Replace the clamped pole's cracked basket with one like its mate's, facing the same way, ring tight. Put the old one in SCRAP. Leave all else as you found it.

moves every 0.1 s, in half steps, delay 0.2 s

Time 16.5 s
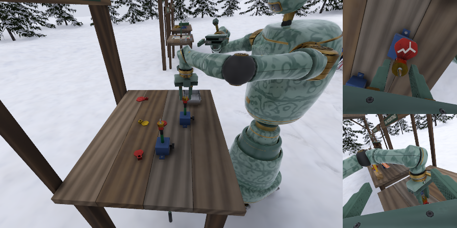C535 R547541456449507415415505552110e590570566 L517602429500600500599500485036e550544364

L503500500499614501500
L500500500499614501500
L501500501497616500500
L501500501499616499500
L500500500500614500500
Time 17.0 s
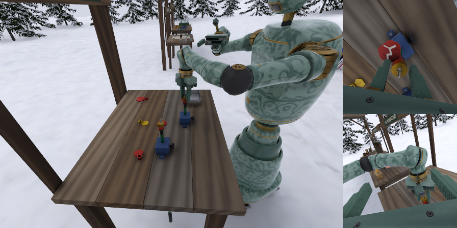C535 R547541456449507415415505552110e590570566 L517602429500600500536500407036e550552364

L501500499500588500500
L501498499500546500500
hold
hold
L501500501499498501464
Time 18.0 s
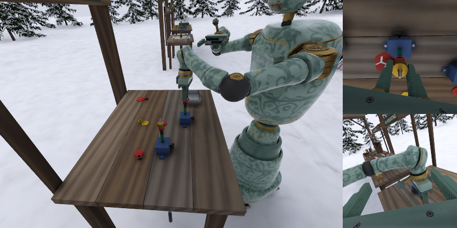C535 R547541456449507415415505552110e590570566 L517602429500600500466500406025e550557365

L500498500503398500500
L501498499503386500500
L501498499501386501500
L500498500501384501500
L500498500501384501500
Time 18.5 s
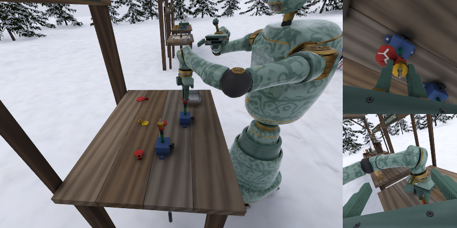C535 R547541456448507415415505552110e590570566 L517602429500600500538500408025e550550364

L500498500501386501500
L501498499501386501500
L501498499503384503500
L501498499503384503500
L501498499503384503500
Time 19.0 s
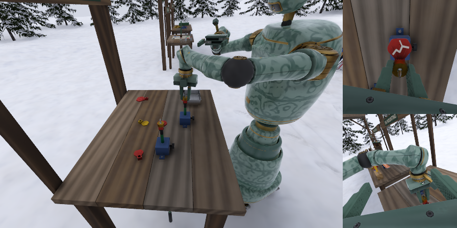C535 R547541456449507415415505552110e590570566 L517602429501600499599499486025e550541364

L501498499501386501500
L501496499501386501500
L500496497501386501500
L500496497501384501500
L500496497501386501500
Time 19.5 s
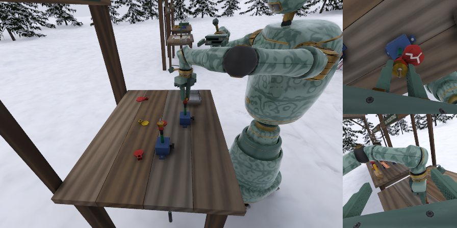C535 R547541456449507415415505552110e590570566 L517602429500600500562500579025e551533365

L499496499501386501500
L499496499501384501500
L499496499503384503500
L499496499503384503500e509460514
L499496499503386503500
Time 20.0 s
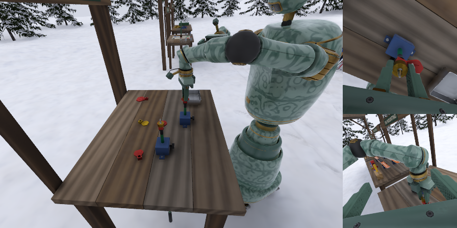C535 R547541456449507415415505552110e590570566 L517602429501600499462501593025e552525369

L499496499501410501500
L499496499501454501500
hold
hold
L499496499501500501511
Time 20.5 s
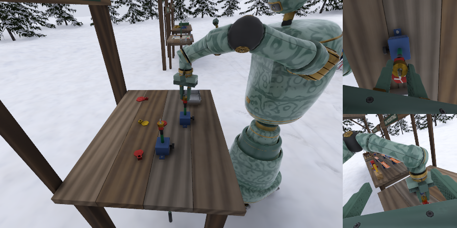C535 R547541456449507415415505552110e590570566 L517602429501600499411501545025e553519372

hold
hold
L501498501
L501498501500508500500
L501498501500544500500
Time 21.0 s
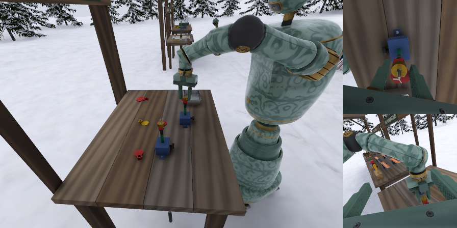C535 R547541456449507415415505552110e590570566 L517602428500600500410500544036e553519371

L501500501499582501500
L501500499499602501500
L501500499497606500500
L503500500497604500500
L501500501500604500500e495526490
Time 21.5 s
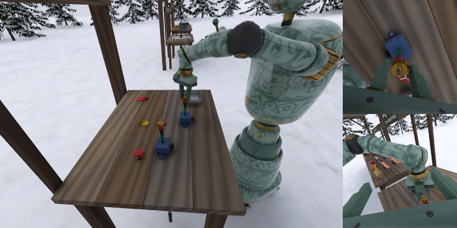C535 R547541456449507415415505552110e590570566 L517602429500600500450500587036e552525368

L501500501500604500500
L501500499497604500500
L501500499497604500500
L500500500497604500500
L500500500500606500500
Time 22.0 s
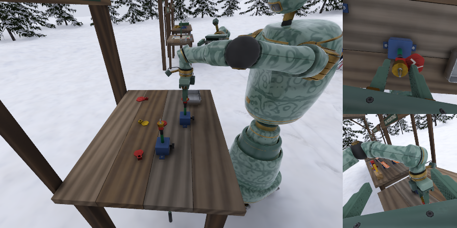C535 R547541456449507415415505552110e590570566 L517602429500600500541500591036e551533365

L503500500500604500500
L503500500497604500500
L503500500497602500500
L501500501500604500500
L500500500500606500500
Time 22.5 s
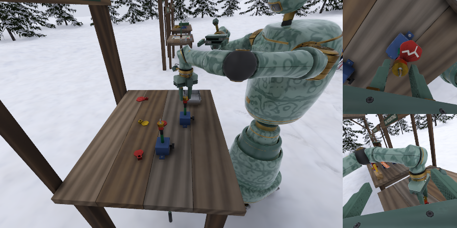C535 R547541456449507415415505552110e590570566 L517602429500600500598500519036e550541364

L500500500499606501500
L501500501497604500500
L503500500497604500500
L503498500500598500500
L501498499500562500500
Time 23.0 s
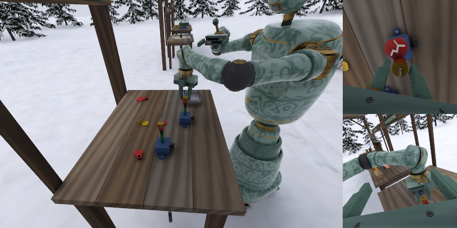C535 R547541456449507415415505552110e590570566 L517602429500600500572500431036e550548364

hold
hold
L501500501500500500464
hold
hold
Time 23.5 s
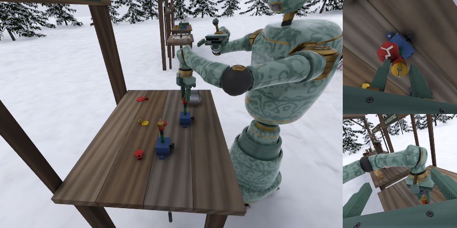C535 R547541456449507415415505552110e590570566 L517602429500600500542500409036e550551364

hold
L500498500500492500500
L500498500500454500500
L500498500501414501500
L501498499501394501500
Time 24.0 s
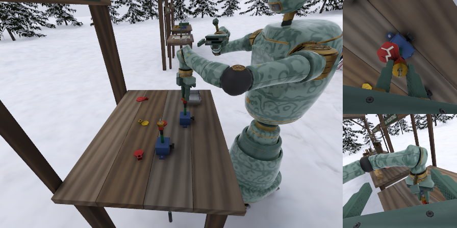C535 R547541456449507415415505552110e590570566 L517602429500600500547500411025e550549364

L501498499501390501500
L501498499501390501500
L501498499501390501500
L501498499501392501500
L501498499501390501500
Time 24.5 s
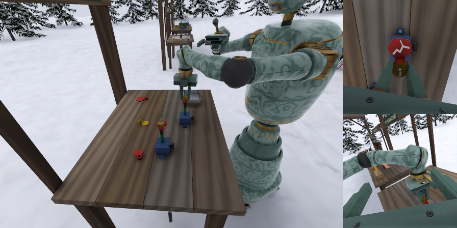C535 R547541456449507415415505552110e590570566 L517602429501600499599499487025e550542364

L501498499503390503500
L501498499503390503500
L501498499501390501500
L501496499500390500500
L501496499501392501500
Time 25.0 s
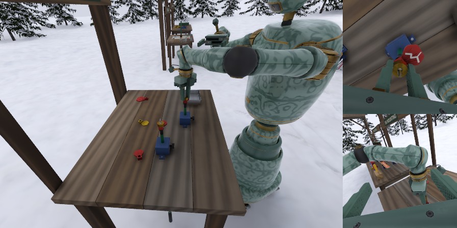C535 R547541456449507415415505552110e590570566 L517602429500600500564500577025e551534365

L501496499501392501500
L501494499503390500500
L501494499503388500500
L501492499503390500500e508458518
L501490499503392500500
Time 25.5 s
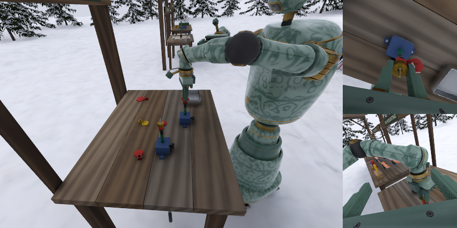C535 R547541456449507415415505552110e590570566 L517602429500600500470500595025e552525368

L500488500501390501500
L500486500501396501500
L500486500501434501500
hold
hold
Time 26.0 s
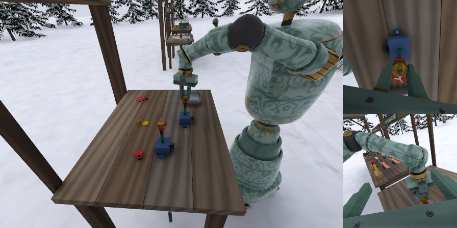C535 R547541456449507415415505552110e590570566 L517601429500600500405500532025e554516373

hold
L501480499
L501458499501500501500
L501438490502502507500
L501434479503504514500
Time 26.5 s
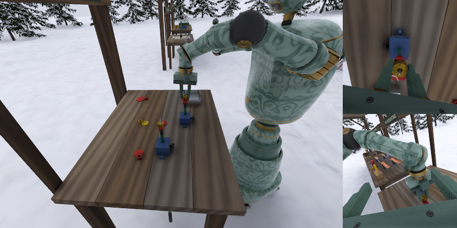C535 R547541456449507415415505552110e590570566 L517598429500600500404500528025e555514372

L497444462505508524500
L494460448505510530500
L495468441507512534500
L496470442506512535500
L496468442507512537500
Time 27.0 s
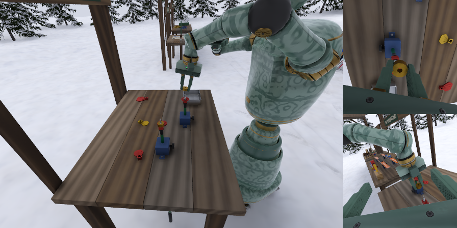C535 R547541456449507415415505552110e590570566 L515584420481598505408481533025e565507356

L495468444506512535500
L496468445506512535500
L496468442507512537500e556554410
L496466442507512537500e559574407
L496468442507512534500e560582417
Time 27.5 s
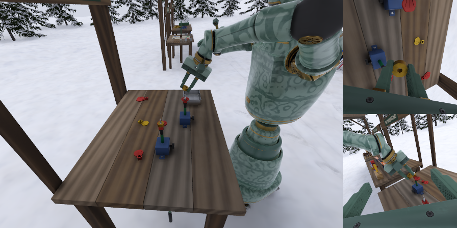C535 R547541456449507414415505552110e590570566 L514576405452586516423450540025e579513333

L497470451505510530500
L497478462505508524500
L499482475504504517500
L499488483502502513500
L500494492
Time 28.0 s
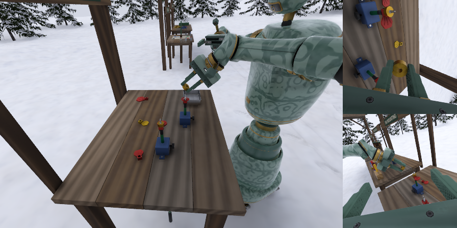C535 R547541456449507415415505552110e590570566 L512569392433569526444429543025e592528317

hold
hold
hold
R499498499 L501498499
R490494496494502500500e496498496
R478488491490502499500e491496495
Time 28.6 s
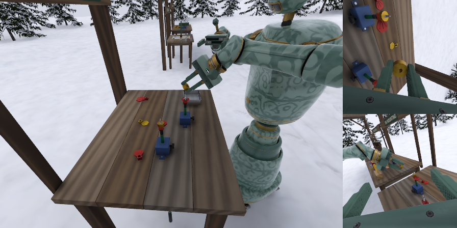C535 R547541456449507415415505552110e590570566 L512568391430566527447427543025e593530316

R468482487486502501500e485494489
R460480482483502501500e480492487
R455480478480500501500e475490483 L501500501500502500500
R454480471479498502500e471488479
R455486464479494505500e468484476
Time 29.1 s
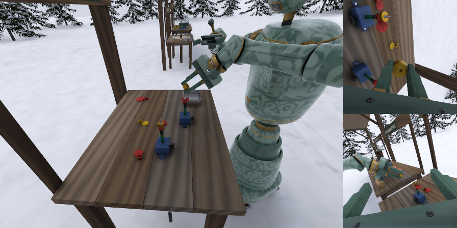C535 R538537452448496415415512552110e585568562 L512568391430566527447427543025e593530316

R460496455483490506500e466480472
R470510450490484507500e466480469
R478526444500480508500e466474469
R485548440509476508500e465470467
R492568441519472506500
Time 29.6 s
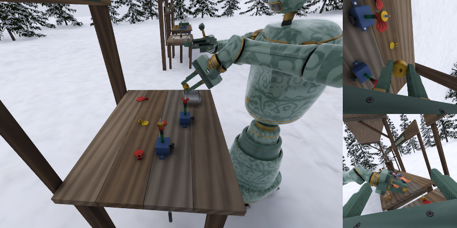C535 R528538440459483411409512540110e576563555 L512568391430566527447427543025e593530316

R496590448528470505500e470464467
R497606459538472503500e473460467
R495622476547474500500e476458470
R490626493551480498500e479460470
R483622512552486496500e482462472
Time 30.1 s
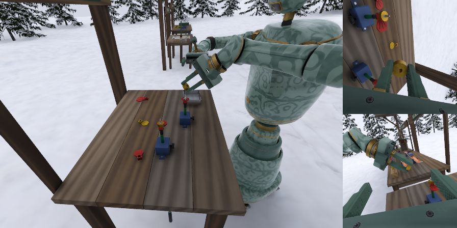C535 R526563428483509402402502517110e568554546 L512568391430566527447427543025e593530316

R478614526555490496500e485462475
R477598536549494497500e488466478
R475580539544498497500e491470481
R480560536534502499500e494478486
R486540527524502500500
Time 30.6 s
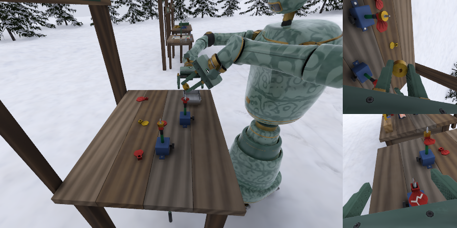C535 R520591434492551414400501510110e565546540 L512568391430566527447427543025e593530316

R491520516514502499500
hold
hold
hold
hold
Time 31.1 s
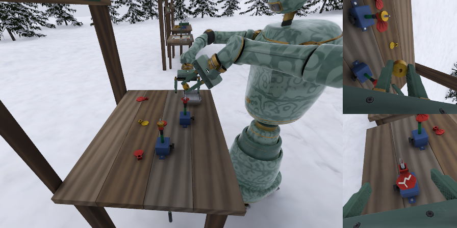C535 R518596438491561421401500511110e564544538 L512568391430566527447427543025e593530316

hold
R503498500
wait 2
R489504482500498500460
R480512465500496500460
R483524454500498500460
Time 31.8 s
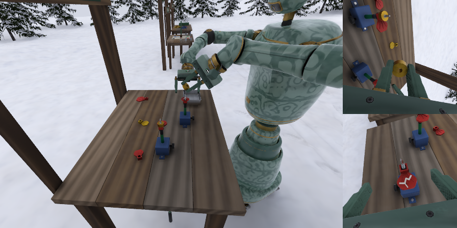C535 R517596437492560421401500511093e564544537 L512567391430566527447427543025e593530316

R493530455500500500468
R497526465
R499518475
R499508486
hold
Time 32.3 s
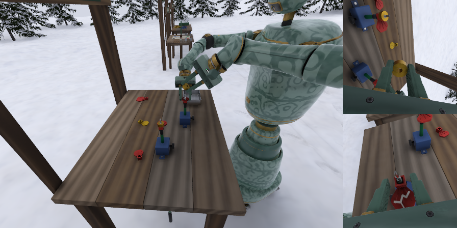C535 R515603427493561421400501509038e560550527 L512568391430566527447427543025e593530316

hold
R501500501499500501462
R501500501
hold
hold
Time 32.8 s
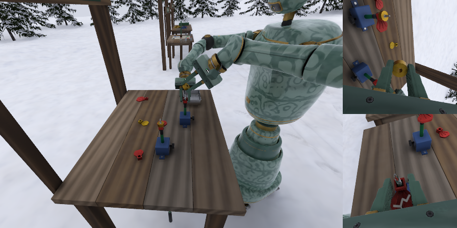C535 R515603427492560420400500510018e560550526 L512568391430566527447427543025e593530316

R500496500
R500482500
R500464500
R501446501
R501436501
R503442500
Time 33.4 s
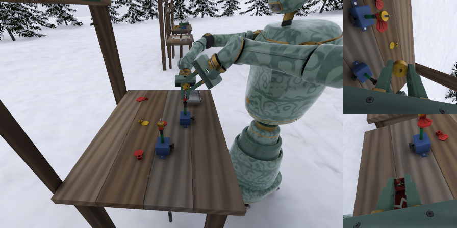C535 R514597427492560420400500510018e560546527 L512568391430566527447427543025e593530316

R501458499
R503478500
hold
hold
R500500500
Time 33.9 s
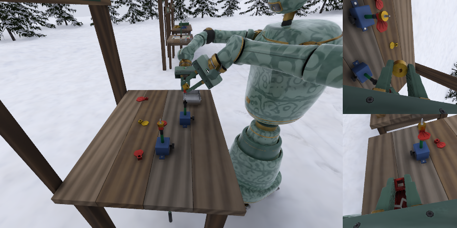C535 R515588427492560420400500510018e561540528 L512568391430566527447427543025e593530316

R500498503
R505488515503500500500
R511474532504502498500
R518466557506504500500
R523468578506506500500
R525492591507506498500
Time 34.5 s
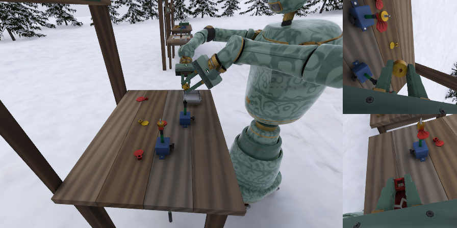C535 R516583433491562422401500512018e563536534 L512568390430566527447427543025e593530316

R526522595508506497500e540486572
R526546592508506497500e538498565
R525558588507506498500
R525564585508506500500
R525568583507506498500
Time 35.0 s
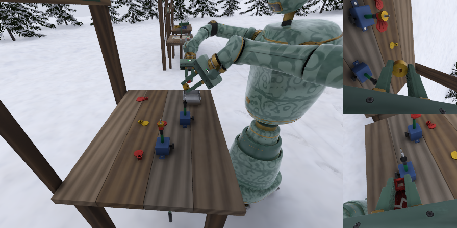C535 R523589457487567427402500518018e573533552 L512567391430566527447427543025e594530316

R522568580507506498500
R522570580507506498500
R522570577507506498500
R521572571507506498500
R518584557507506498500
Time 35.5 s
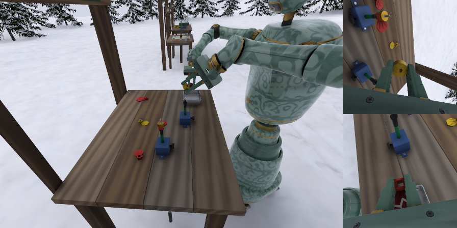C535 R529608478484571431403500523018e583540564 L512568391430566527447427543025e594530316

R510590539e507540507
R505584521e496542496
R502570507
R500552500
R499534499
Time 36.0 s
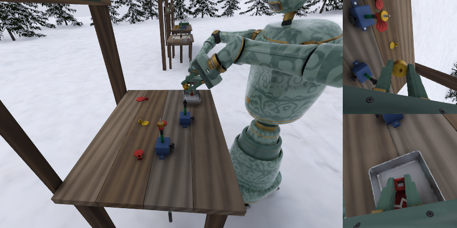C535 R532629487483573434403501525018e585551566 L512568391430566527447427543025e593530316

R500518500
R503504500500500500520
hold
R500498500
hold
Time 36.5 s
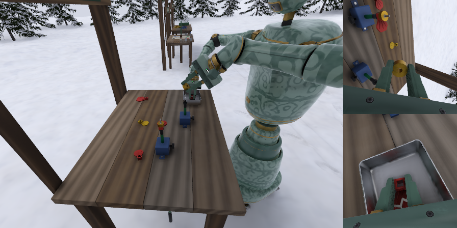C535 R532634487483573434403500526038e585554565 L512568391430566527447427543025e593530316

hold
hold
R503488500
R503474500
R500452500
R500432500
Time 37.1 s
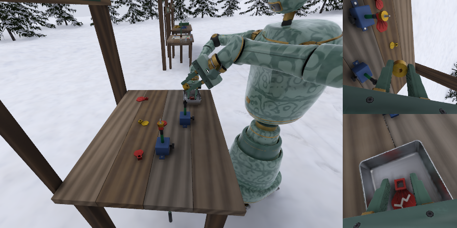C535 R532633487483573434403500526038e585553566 L512568391430566527447427543025e593530316

R500408500
R503394500
R503388500e522436512
R501386499500500500500
R501392499
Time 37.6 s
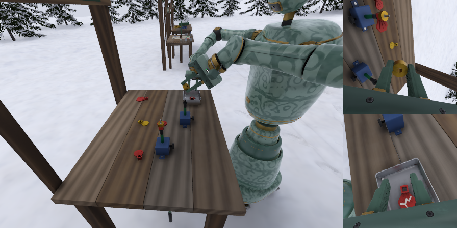C535 R532611487482573434403500526038e590539569 L512568391430566527447427543025e593530316

R500406500
R500432500
R500458500
R501474499
R500480500
